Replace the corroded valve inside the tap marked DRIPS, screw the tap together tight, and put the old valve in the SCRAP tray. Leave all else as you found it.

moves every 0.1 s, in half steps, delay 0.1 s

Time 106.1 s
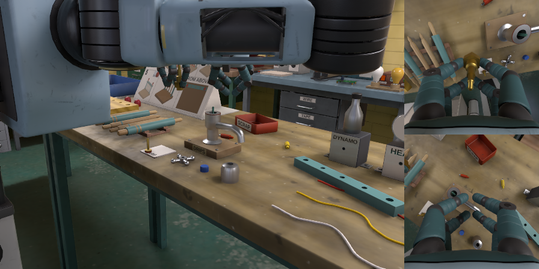C517 R516534456513581558597500477010t518485630i519512629m481512629r481487629e539500355 L478536487501600500548499412021t519518630i519481631m481494627r481506627e410496520

R454548567516494497500 L401500579501516502500
R472558536 L420500563501512502500
R489556512 L442500545501508502500
R497542500 L462498529501506502500
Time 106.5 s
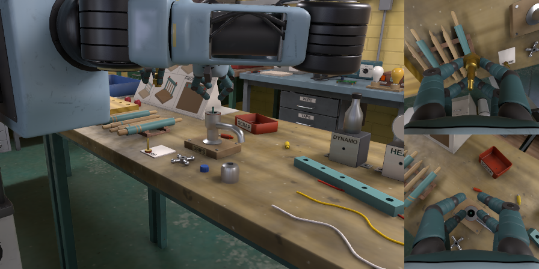C517 R507540470513575565598500481019t518482631i519518631m481517631r481482631e540503369 L462537500501600500540499408021t519518630i519481631m481494627r481506627e390498522

R500526497 L477498516
hold
hold
hold
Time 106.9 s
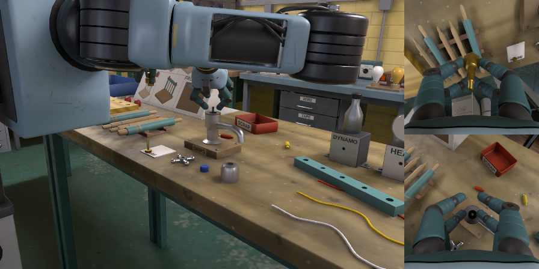C517 R507545470512574566598500481019t518482631i519518631m481518631r481482631e540506369 L457536504501600500538500407021t519518630i519481631m481494627r481506627e385499522

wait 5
R500498497 L500500497
R502498496 L502500496
hold
L500498497
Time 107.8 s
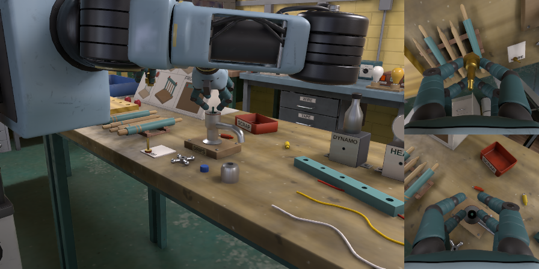C517 R507546470513574566598500481019t518482631i519518631m481518631r481482631e540506368 L457537504500600500537500407021t519518630i519481631m481494627r481506627e385499522

hold
hold
Rm500491500r500510500
R499500498
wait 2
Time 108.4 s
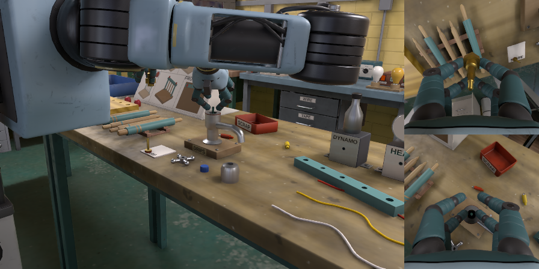C517 R507545470513574566598500481019t518482631i519518631m481513631r481487631e540506368 L457537504500600500537500407021t519518630i519481631m481494627r481506627e385499522

Rm500498500
Rm500496500r500503500
Rm500495499r500505499
Rm500494499r500506499
Rm500493498r500507498
Rm500492497
Rr500508496
hold
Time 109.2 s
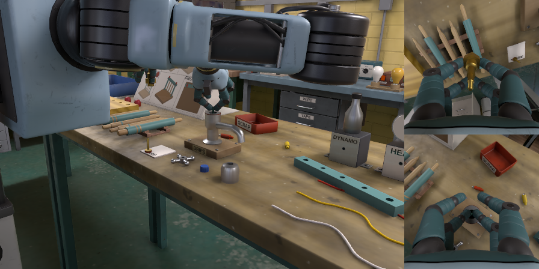C517 R507546470513574566598500481019t518482631i519518631m481509632r481492632e540506368 L457537504500600500537500407021t519518630i519481631m481494627r481506627e385499522

hold
R499490498
R497478497 Lt500487496i500525488
R499466498
R500454500
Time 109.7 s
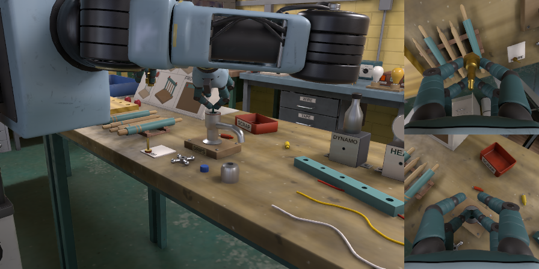C517 R507544470513574566598500481019t518482631i519518631m481509632r481492631e540506368 L457537504500600500537500407021t519519631i519482631m481494627r481506627e385499522

R505438506500502500500
R514426520
R539440556500504500500
R562466594500506500500
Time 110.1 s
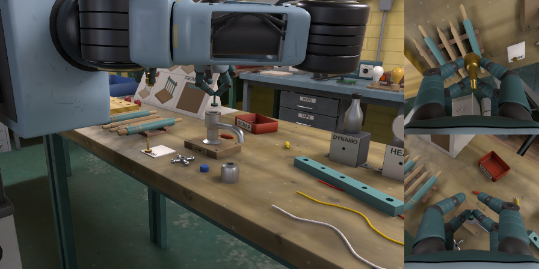C517 R509535472513574566598500480019t518482631i519518631m481509632r481492631e540502369 L457537504500600500537500407021t519519631i519482630m481494627r481506627e385499522

R583490623500508500500e489494584
R592502637500508500500e482496595
R596506639502508499500
R596508639503508497500
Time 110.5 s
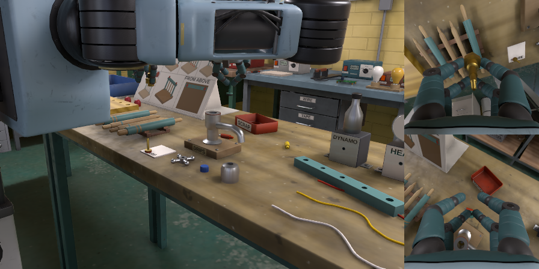C517 R521533491515575564597501477019t518482631i519518631m481509632r481492631e539500381 L458537504500600500537500407021t519519631i519482630m481494627r481506627e385498522

R593514636503508497500
R591524630503508497500
R577548610503508497500
R560570585
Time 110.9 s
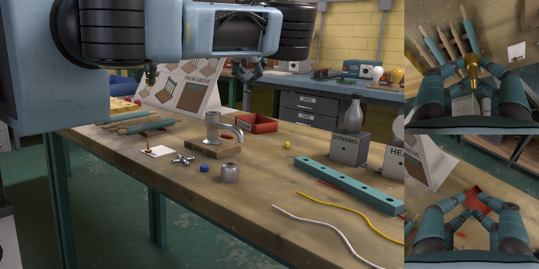C517 R536535512517575564596501473019t518482631i519518631m481509632r481492631e533501399 L457537504500600500537500407021t519519631i519482630m481494627r481506627e385498522

R539586553
R523586528
R510572510
R503552500502502499500 Lt500485495i500523489
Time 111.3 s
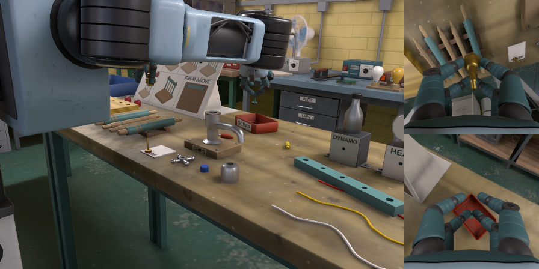C517 R543548522519575564596500471019t518482631i519518631m481509632r481492631e526506409 L457537504500600500537500407021t519519631i519482630m481494627r481506627e385498522

R500530497
hold
hold
hold
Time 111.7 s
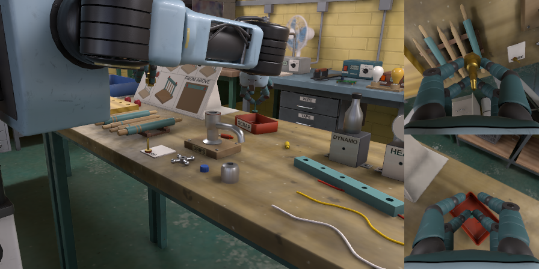C517 R543553522519574564596500471019t518482631i519518631m481509632r481492631e525509410 L457537504500600500537500407021t519519631i519482630m481494627r481506627e385498522

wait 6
R502506493
R502518490
R504536486
R504550486
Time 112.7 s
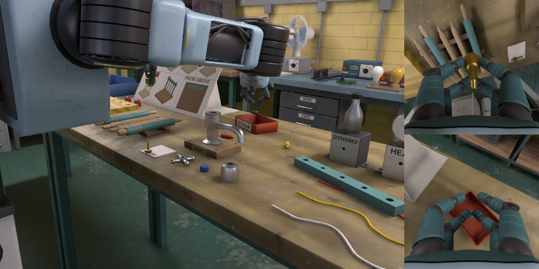C517 R543554521520574564596500471019t518482631i519518631m481509632r481492631e525509410 L457537504500600500537500407021t519519631i519482630m481494627r481506627e385498522

R502552490
R501546494
R499534496
R499522496
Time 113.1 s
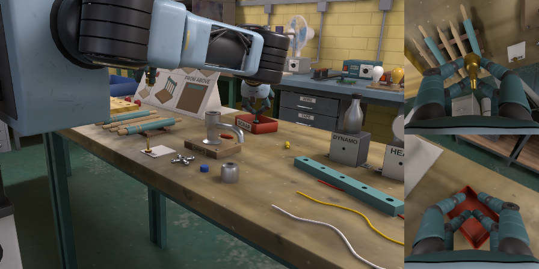C517 R544562520520574564596500471019t518482631i519518631m481509632r481492631e525513409 L457537504500600500537500407021t519519631i519482630m481494627r481506627e385498522

hold
R499504496
hold
hold
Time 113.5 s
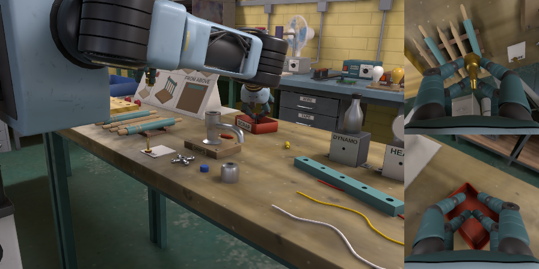C517 R544565520520574564596500471019t518482631i519518631m481509632r481492631e524514409 L457537504500600500537500407021t519519631i519482630m481494627r481506627e385498522

hold
Rm500510500r500490500
Rm500508499r500492499
Rr500492498
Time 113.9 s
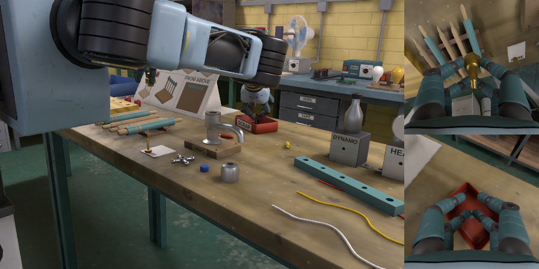C517 R544565520520574564596500471019t518482631i519518631m481509632r481491631e524514409 L457537504500600500537500407021t519519631i519482630m481494627r481506627e385498522

Rm500508499r500492499
Rm500504500r500496500
Rm500502500r500498501
hold
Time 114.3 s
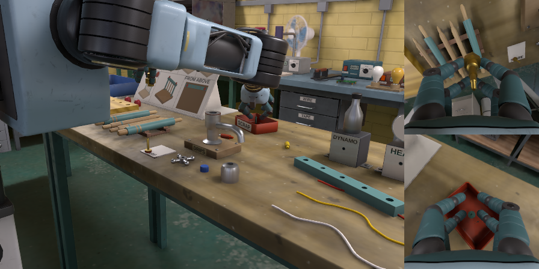C517 R544565520520574564596500471019t518482631i519518631m481519631r481481630e524514409 L457537504500600500537500407021t519519631i519482630m481494627r481506627e385498522

Rr500501501
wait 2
R499486496
R499468496
R496436495
R488410489500496500500
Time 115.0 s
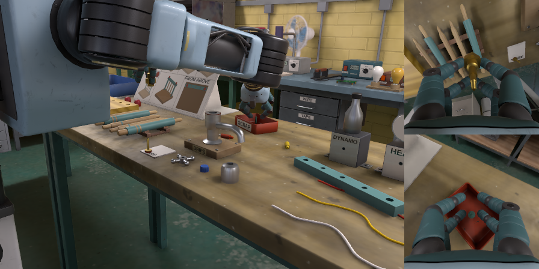C517 R544563520520574564596500471019t518482631i519518631m481519631r481482631e525514409 L457537504500600500537500407021t519519631i519482630m481494627r481506627e385498522

R454408466500484500500
R417422437500472500500
R382450410500460500500
R362470396500454500500
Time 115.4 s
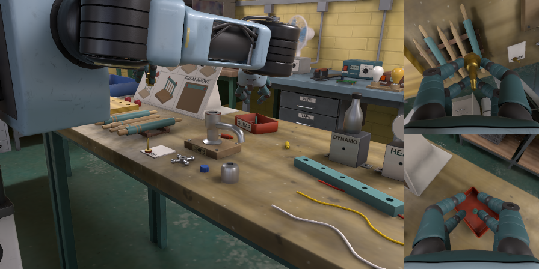C517 R539550517516574565597500476019t518482631i519518631m481519631r481482631e529508404 L457537505500600500537500407021t519519631i519482630m481494627r481506627e385498522

R353484388498450501500
R348490387498448501500
R346492386498446501500
R343494385498446501500
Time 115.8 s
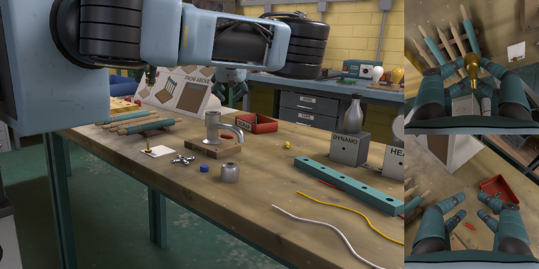C517 R517546501500574567600499501019t518482631i519518631m481519631r481482631e536508390 L457537504500600500537500407021t519519631i519482630m481494627r481506627e385498522

R345494384498446501500e512500451
R345492384498446501500e508496462
R346492386497446503500e507496471
R349496386497448503500e503500482 Li501523490
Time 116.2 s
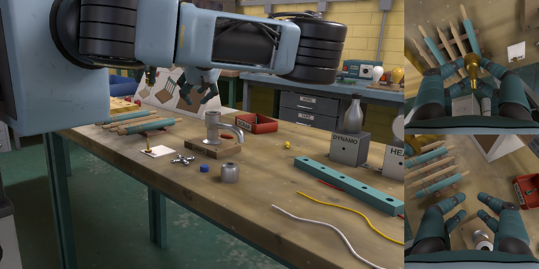C517 R492545484481574565596499529019t518482631i519518631m481519631r481482631e538508381 L457537504500600500537500407021t519519631i519482630m481494627r481506627e385498522

R361514397498452501500e501510492
R379536410498458501500
R413556435498468501500
R443568456
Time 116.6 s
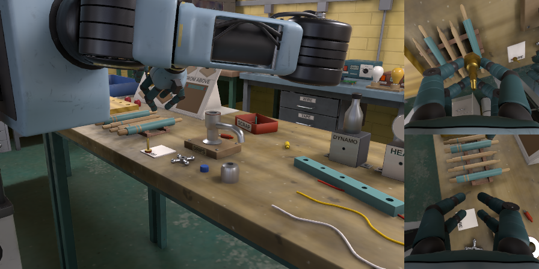C517 R470546468466574557585499552019t518482631i519518631m481519631r481482631e539509378 L457537504500600500537500407021t519519631i519482630m481494627r481506627e385498522

R470562476
R487548487
R494528492
R499514496500498500500
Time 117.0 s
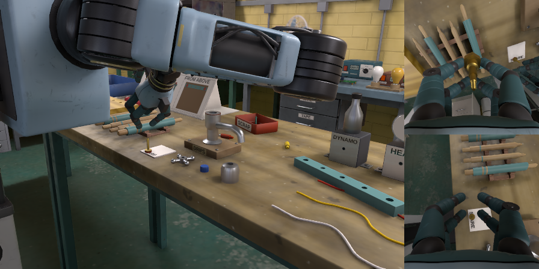C517 R462556462461574554581500559019t518482631i519518631m481519631r481482631e538514378 L457537504500600500537500407021t519519631i519482630m481494627r481506627e385498522

hold
hold
R499500498
hold
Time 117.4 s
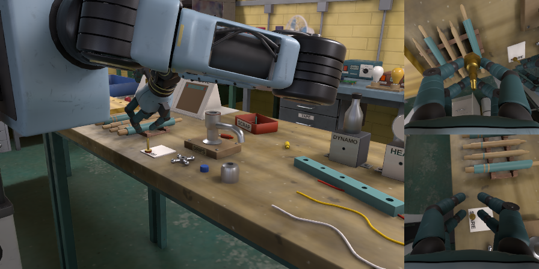C517 R462558462460574553580500560019t518482631i519518631m481519631r481482631e538515378 L457537504500600500537500407021t519519631i519482630m481494627r481506627e385498522

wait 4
R499500498 Li501522490
hold
hold
R503506495
R506514492 Li501522490
R508524491 Li501522490
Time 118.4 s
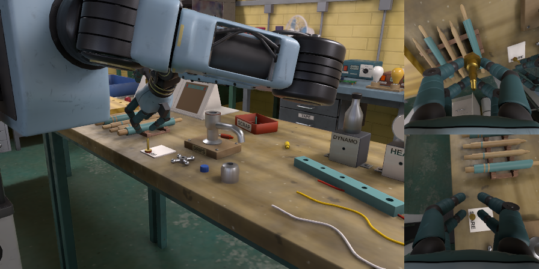C517 R463559462460575553580500560019t518482631i519518631m481519631r481482631e538515378 L457537504500600500537500407021t519519631i519482630m481494627r481506627e385498522

R506532492 Li501522490
R503532495 Li501522490
R500528497 Li501522490
Li501522490
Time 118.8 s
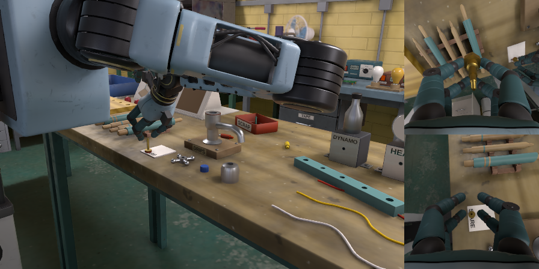C517 R464563461460574553580500560019t518482631i519518631m481519631r481482631e537517376 L457537504500600500537500407021t519519631i519482630m481494627r481506627e385498522

R499508498 Li501522490
Li501522490
Li501522490
Li501522490
Li501522490
Li501522490
Li501522490
Rm500492500r500507500 Li501522490
Rm500490500r500510500 Li501522490
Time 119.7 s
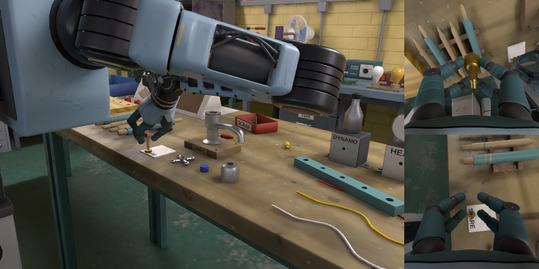C517 R464565461460574553580500560019t518482631i519518631m481519631r481482631e537519376 L457537504500600500537500407021t519519631i519482630m481494627r481506627e385498522

Rm500490500 Li501522490
Rm500494500 Li501522490
Li501522490
Rm500497500r500503499 Li501522490
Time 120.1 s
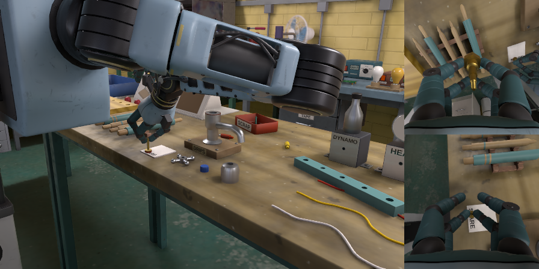C517 R464565461460574553580500560019t518482631i519518631m481510631r481490632e537519376 L457537504500600500537500407021t519519631i519482630m481494627r481506627e385498522

Rm500496499r500505498 Li501522490
Rm500495499r500506498 Lt499484494i501522490
Rm500494498r500507497 Li502522490
Rm500493497r500508497 Li502522490
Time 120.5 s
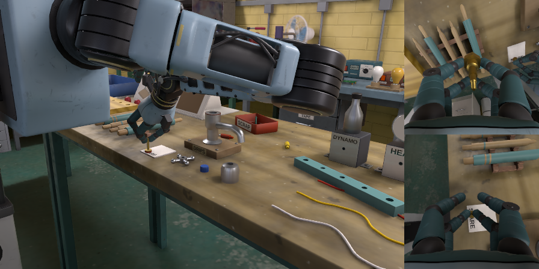C517 R464565461460574553580500560019t518482631i519518631m481509632r481491631e537519376 L457537504500600500537500407021t519519631i519482630m481494627r481506627e385498522

Rm500493496r500509497 Li501522490
Lt500485495i501522490
Li501522490
Li501522490
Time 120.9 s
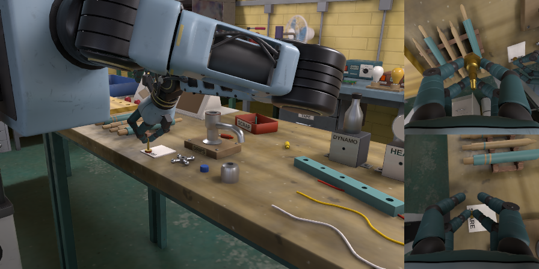C517 R464565461460574553580500560019t518482631i519518631m481509631r481492631e537519376 L457537504500600500537500407021t518519631i519482630m481494627r481506627e385498522

hold
hold
R499488498
R500472497
R499444498
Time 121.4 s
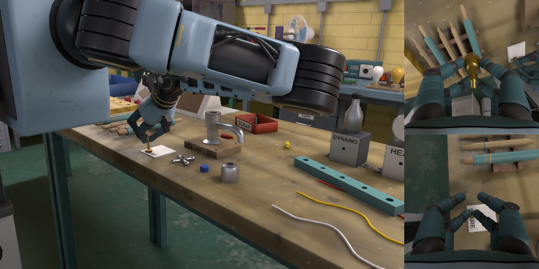C517 R464565461460574553580500560019t518482631i519518631m481509631r481492631e537518376 L457537504500600500537500407021t518519631i519482630m481494627r481506627e385498522

R500416497
R500392497
R506382498500504500500e511434504
R525384502500516500500
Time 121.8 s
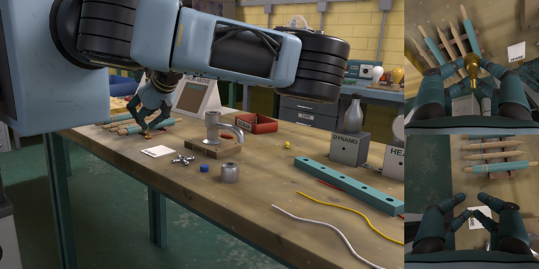C517 R464554461460575554580500560019t518482631i519518631m481509631r481492631e538513376 L457537504500600500537500407021t518519631i519482630m481494627r481506627e385498522

R552398509500530500500
R581426516500548500500
R606456522501560502500
R621480525501570502500
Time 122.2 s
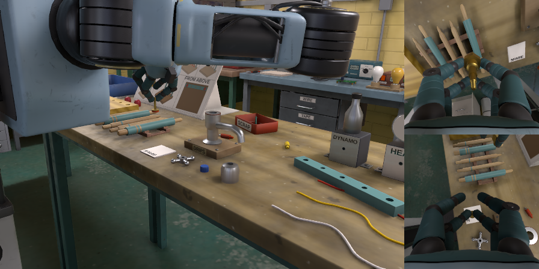C517 R471537463468575558587500549019t518482631i519518631m481509631r481492631e540504375 L457537504500600500537500407021t518519631i519482630m481494627r481506627e385498522

R628494524500574500500
R627498522502574499500
R623502523502572499500
R605510520502562499500
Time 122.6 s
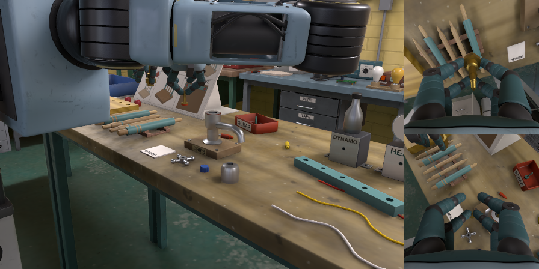C517 R491535467491575566599501513019t518482631i519518631m481509631r481492631e540502369 L457537504500600500537500407021t518519631i519482630m481494627r481506627e385498522

R585518515502550499500
R554524510500532497500e499506506
R528526503e500506503
R510520500e500502503
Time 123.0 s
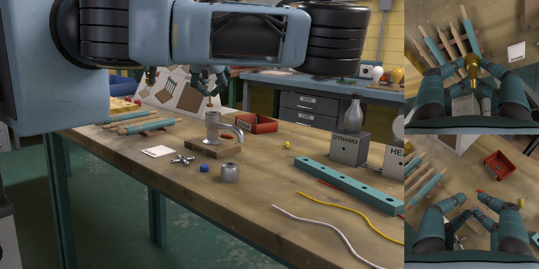C517 R506537470510574566599501484019t518482631i519518631m481509631r481492631e540503369 L457537504500600500537500407021t518519631i519482630m481494627r481506627e385498522

hold
R499504498500502500500
hold
hold
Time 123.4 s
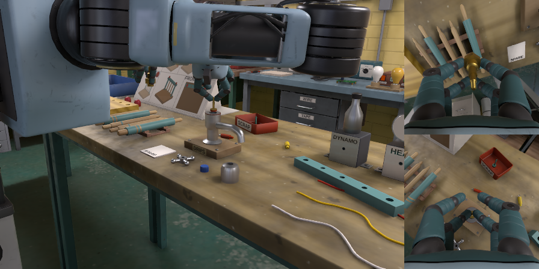C517 R507539470513574566598500481019t518482631i519518631m481509631r481492631e540503369 L457537504500600500537500407021t518519631i519482630m481494627r481506627e385498522

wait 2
R500500497
R500504497
R500506497
R499506498 Lt501484494i499522490
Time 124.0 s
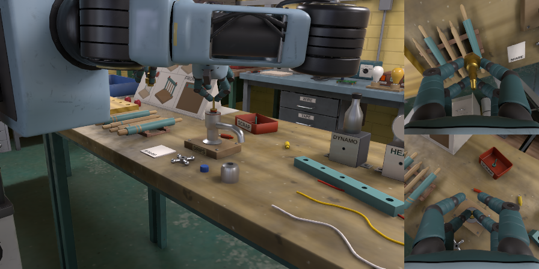C517 R507540470513574566598500480019t518482631i519518631m481509631r481492631e540504369 L457537504500600500537500407021t518519631i519482630m481494627r481506627e385498522

R497508497 Li499522490
R497510497 Li499522491
R497512497 Li499522491
R499512498 Li499522491
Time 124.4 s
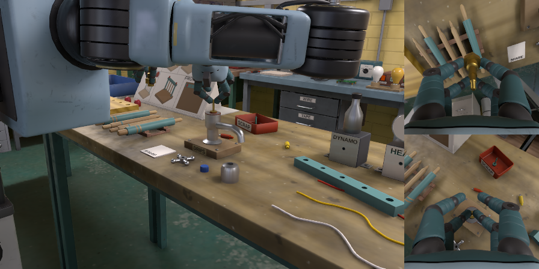C517 R507541470513574566598500480019t518482631i519518631m481509631r481492631e540504369 L457537504500600500537500407021t519519631i519482631m481494627r481506627e385498522

R499512498 Li499523490
R499512498 Li499523490
R499512498 Li499523490
R500512497 Li499523490
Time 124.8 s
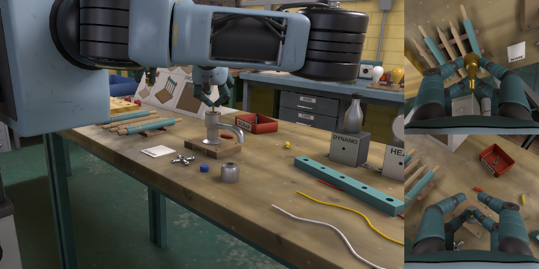C517 R507543470513574565598500480019t518482631i519518631m481509631r481492631e540505369 L457537504500600500537500407021t519519631i519482631m481494627r481506627e385498522

R500512497 Li499523490
R500510497 Li499523490
Li499523490
Li499523490
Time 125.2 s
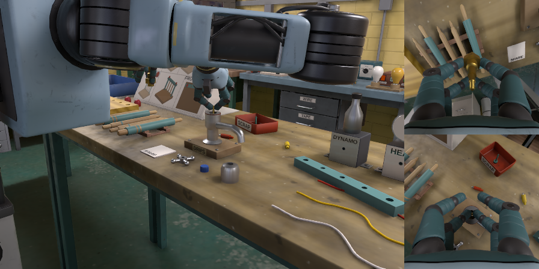C517 R507545470513574566598500480019t518482631i519518631m481509631r481492631e540506369 L457537504500600500537500407021t519519631i519482631m481494627r481506627e385498522

Li499523490
R497500497 Lt500485495i499523490
Li499523490
hold
hold
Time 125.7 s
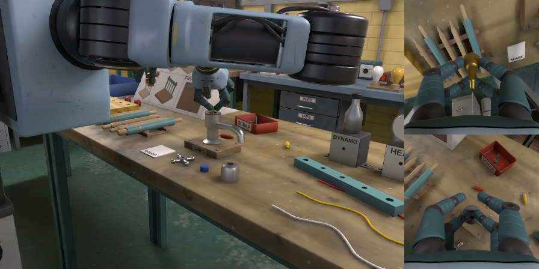C517 R507546470513574566598500480019t518482631i519518631m481509631r481492631e540506369 L457537504500600500537500407021t519519631i519482631m481494627r481506627e385498522

Rm500509499r500491499
Rm500508499r500492499
Rm500508498
Rm500508500r500491500
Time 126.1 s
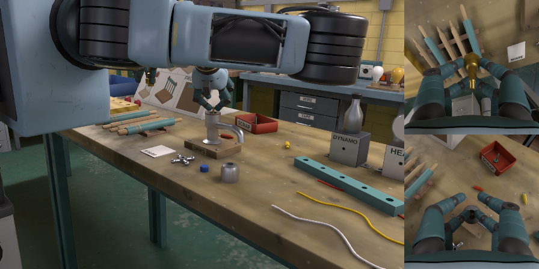C517 R507546470513574565598500480019t518482631i519518631m481514630r481488631e540506369 L457537504500600500537500407021t519519631i519482631m481494627r481506627e385498522

Rm500503501r500495500
hold
Rm500499501r500500501
hold
Rr500501500
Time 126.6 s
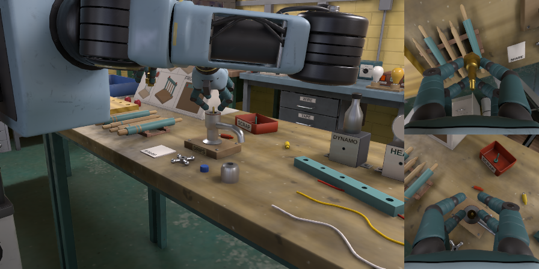C517 R507546470513574566598500480019t518482631i519518631m481519631r481481631e540506369 L457537504500600500537500407021t519519631i519482631m481494627r481506627e385498522

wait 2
R499488498 L507498489
R500474497 L518498480
R507450484497500500500 L538498464
R520434465494502502500 L559498449e575492500
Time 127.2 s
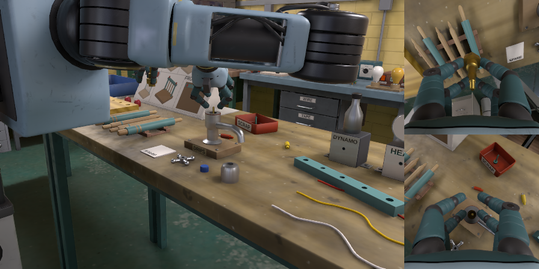C517 R507544470513574565598500480019t518482631i519518631m481518631r481482631e540506369 L459537503500600500537500407021t519519631i519482631m481494627r481506627e386498522

R541440430488504502500 L581498428e604486494
R558456400484506503500 L596496416
R570474380480508504500 L606496405
R575482371478508505500 L609496403
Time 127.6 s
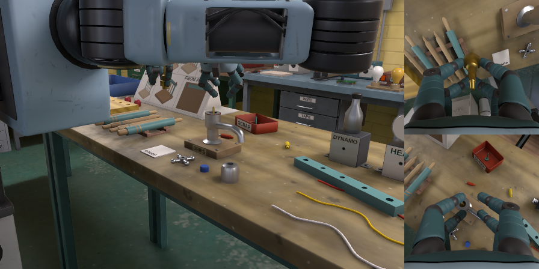C517 R514535459514578561598500478019t518482631i519518631m481518631r481482631e540501360 L471537493500600500537500407021t519519631i519482631m481494627r481506627e400497522

R577486370477508506500 L610498401
R575486368477508506500 L609498403
R572486373477508506500 L604498406
R568488382478508505500 L595500414
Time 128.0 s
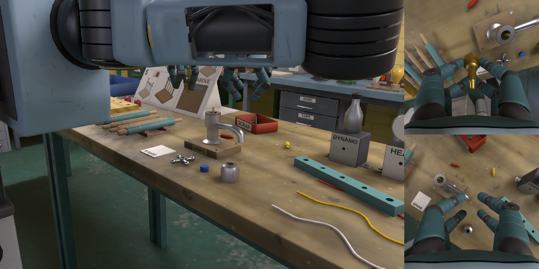C517 R526533439514585551596500474019t518482631i519518631m481518631r481482631e534499340 L489537477499600500537501407021t519519631i519482631m481494627r481506627e421496515

R558490398481508505500 L576512432
R548492417484506506500 L555526450e554504458
R533494439487504503500 L531532472e529506476
R521494459 L514528486
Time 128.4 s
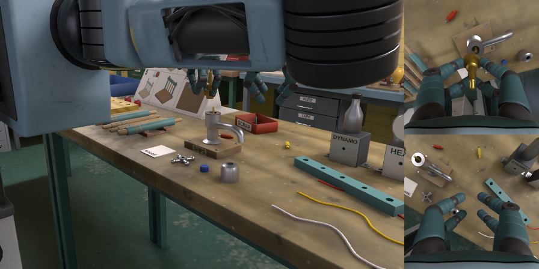C517 R535532423512590542595501470019t518482631i519518631m481518631r481482631e526498326 L501539466499600500537501407021t519519631i519482631m481494627r481506627e436495506

R511496478494502499500 L505518496
R504498489 L499508498499500498500
hold
hold
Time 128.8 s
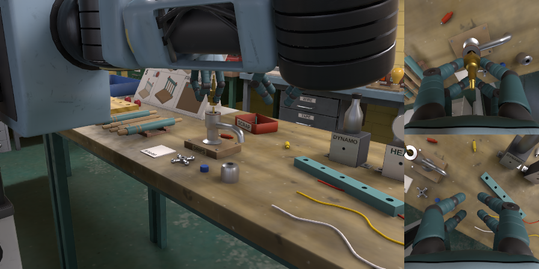C517 R538531419513591539595500469019t518482631i519518631m481518631r481482631e524498323 L502542465500600500538500407021t519519631i519482631m481494627r481506627e437496505

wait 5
R496498501 L496498501
L494498502
hold
R496498501
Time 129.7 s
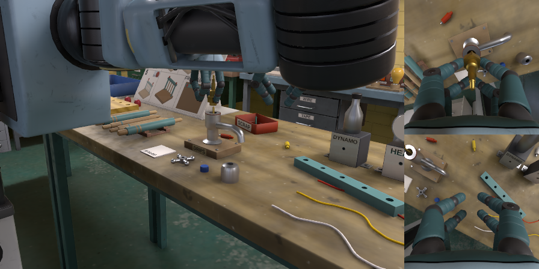C517 R538531419513591539595500469019t518482631i519518631m481518631r481482631e524498323 L502542465500600500537500407021t519519631i519482631m481494627r481506627e437496505

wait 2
L497500500
L498504501
L498508501
L498510501
